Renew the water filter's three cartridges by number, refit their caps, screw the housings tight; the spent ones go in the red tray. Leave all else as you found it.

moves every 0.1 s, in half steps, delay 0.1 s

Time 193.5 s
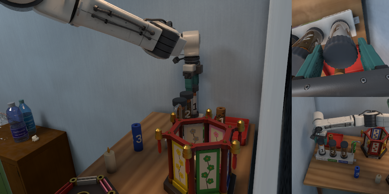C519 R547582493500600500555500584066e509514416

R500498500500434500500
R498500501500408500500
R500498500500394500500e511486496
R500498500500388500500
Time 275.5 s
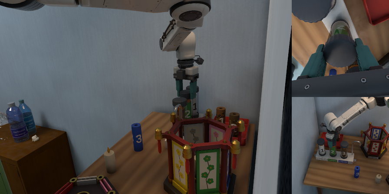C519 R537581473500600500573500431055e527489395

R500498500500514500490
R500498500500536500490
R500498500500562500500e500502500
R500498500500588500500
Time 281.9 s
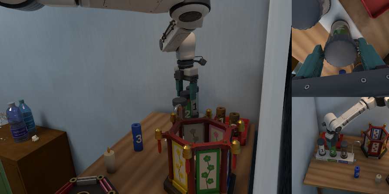C519 R537582474500600500558500418067e527489395

R500500500500500500460
hold
hold
R500498500500500500460
R500498500500500500490
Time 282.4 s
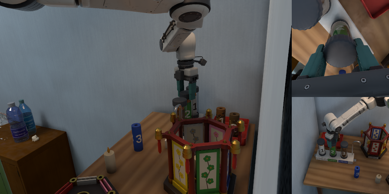C519 R537582473500600500558500418055e527490395

R500498500500500500490
R500498500500504500490
R500498500500524500500
R500498500500550500500
R500498500500578500500e499504498
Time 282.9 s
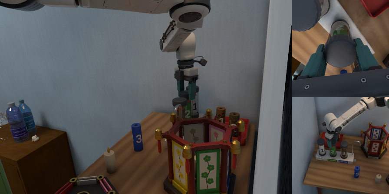C519 R537582474500600500547500412055e527490395

R500498500500598500500
R500498500500606500500e500506494
R500498500500608500500
R500498500500608500500e500508494
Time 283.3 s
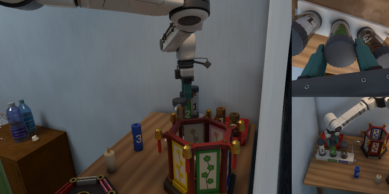C519 R537582474500600500479500402055e527492394

R500500500500610500500
R500500500500610500500e499510496
R499500498500608500500
R499500498500608500500
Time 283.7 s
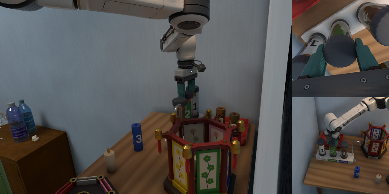C519 R537582474499600500415500447055e526495393

R500500500500608500500e498514494
R500500500500608500500
R498500501500610500500e497514499
R499500498500610500500
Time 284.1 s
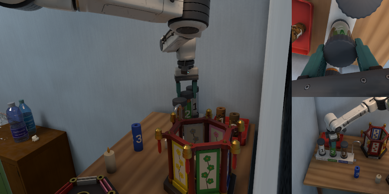C519 R537582474500600500403500524055e526498392

R499500498500608500500e497516497
R499500498500608500500
R498500501500608500500e496520499
R498500501500608500500
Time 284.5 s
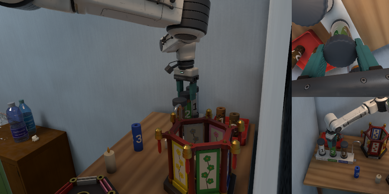C519 R537582474500600501450500586055e525502391

R497498499500606500500e496520499
R499498498500596500500
R499498498500582500500e496514499
R498498501500566500500
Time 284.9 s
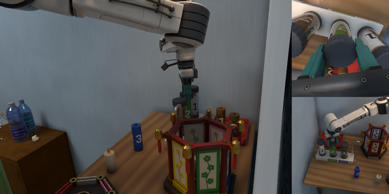C519 R537583474500600500518500598056e524506390

R500500500500556500490
R502500499500546500490
R502500499500536500490e500502500
R499500498500522500500
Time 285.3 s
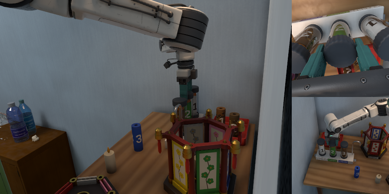C519 R537582474500600500550500587056e523508390

hold
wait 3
R500500500500506500516
hold
hold
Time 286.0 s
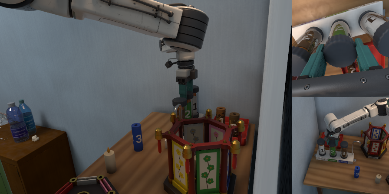C519 R537582474500600500554500584055e523508390

hold
hold
hold
R498490501
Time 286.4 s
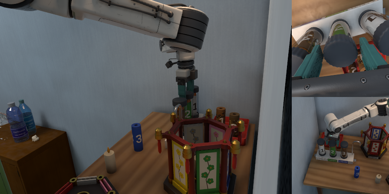C519 R537583473500600500556500583071e523508390

R498476501
R499458498500498500500
R499440496500494500500
R492436484500486500500
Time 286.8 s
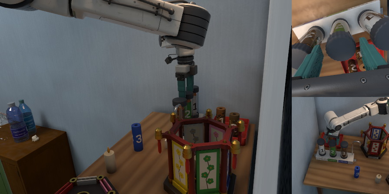C519 R537574473501600500554499584071e525504388

R479446463498478501500e517468456
R469460439498472501500e517476436
R460472423500470500500e513486418
R461482426501474502500
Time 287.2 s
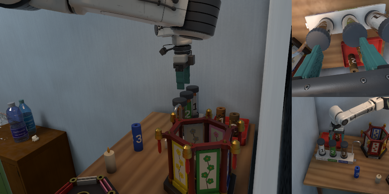C519 R531565462501600500538499593071e528500376

R472488446499482503500
R484494470498490501500
hold
hold
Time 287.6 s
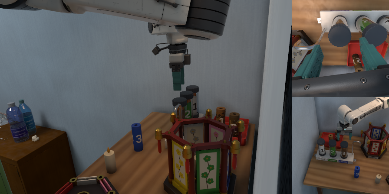C519 R527563454501600500529500596071e528499368

hold
R498510501
R498524501
R500544500
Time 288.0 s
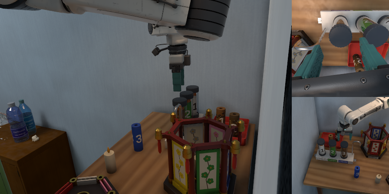C519 R526566454500600500529500596071e528501368

R502558499e492526502
R500560500e492524501
R497556499
R500544500
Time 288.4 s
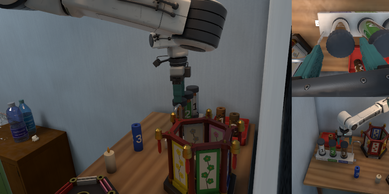C519 R527578454500600500529500596071e526507369

R500532500
R500514500
hold
R500500500
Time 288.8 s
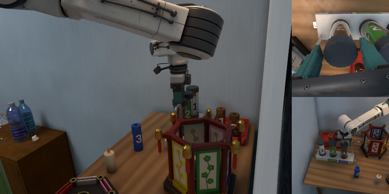C519 R527583454500600500529500596071e525509369

R500500500500500500460
R500500500500500500460
R500498500500500500460
hold
R500498500500500500460
R500500500500500500460
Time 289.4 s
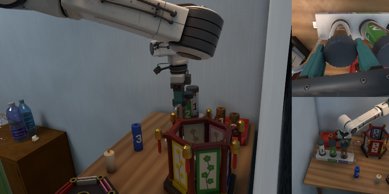C519 R527582454500600500529500596056e525509369

R500500500500500500490
R500500500500500500490
R500500500500486500490
R500498500500464500500
R500498500500436500500e509474503
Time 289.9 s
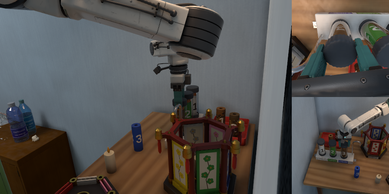C519 R527582454500600500523500597055e525508369

R500498500500410500500
R500498500500396500500e513460508
R500498500500392500500
R500498500500392500500e510464511
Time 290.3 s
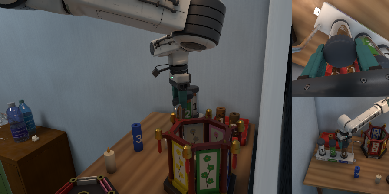C519 R527582454500600500459500591055e528501371

R500498500500392500500
R500498500500392500500e508466510
R500498500500392500500
R500498500500394500500e506468513
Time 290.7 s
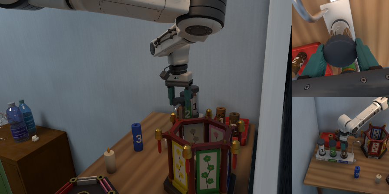C519 R527582454500600500406500534055e529494373

R500498500500394500500
R500498500500392500500e504470513
R500498500500392500500
R500498500500392500500e503470516
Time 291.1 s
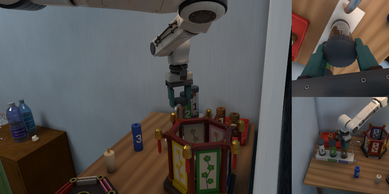C519 R527582454500600500409500458055e530488375

R500498500500392500500
R500498500499392498500
R500498500499394498500e501480515
R500498500499394498500
